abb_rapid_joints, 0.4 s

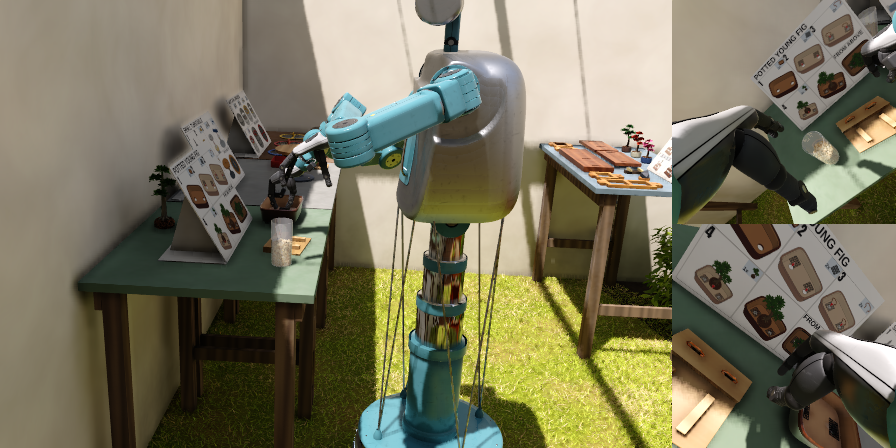R joints 26 21 -39 100 4 -80 48, 494 -158 98, -1 0 -100, 99 -12 -1, 12, tips 15 27 124, 16 65 125, 6 44 73. L joints 70 38 -81 133 36 -98 87, 395 109 243, 0 0 -100, -100 0 0, 96, tips 15 12 123, 21 -106 124, 4 -106 125. Torso joints 423. Base. Camera 243 1847 678, 4 -95 -30, -100 -5 4
T_ROB_R: MoveAbsJ [26.4,21.2,-39.3,100.2,4.4,-79.6,47.7], vmax, fine, tool0;
T_ROB_R: g_MoveTo 11.8;
T_ROB_R: Set_thumb [15.2,27.4,124.1];
T_ROB_R: Set_index [15.6,64.5,125.5];
T_ROB_R: Set_middle [6.3,43.9,73.4];
T_ROB_L: MoveAbsJ [70.2,37.5,-81.4,133.0,35.6,-98.1,87.4], vmax, fine, tool0;
T_ROB_L: g_MoveTo 96.0;
T_ROB_L: Set_thumb [15.2,12.0,123.1];
T_ROB_L: Set_index [21.2,-105.7,124.2];
T_ROB_L: Set_middle [4.1,-106.2,125.3];
Set_torso [423.4];
Set_base [0.0,0.0,0.0];

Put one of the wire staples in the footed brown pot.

T_ROB_R: MoveAbsJ [27.1,16.3,-43.3,96.0,-0.3,-79.4,51.8], vmax, fine, tool0;
T_ROB_R: g_MoveTo 10.3;
T_ROB_R: Set_thumb [15.2,28.4,124.1];
T_ROB_R: Set_index [15.5,64.1,125.5];
T_ROB_R: Set_middle [6.3,43.8,74.1];
T_ROB_L: MoveAbsJ [70.3,37.5,-81.3,133.1,35.7,-98.3,87.5], vmax, fine, tool0;
Set_torso [422.3];
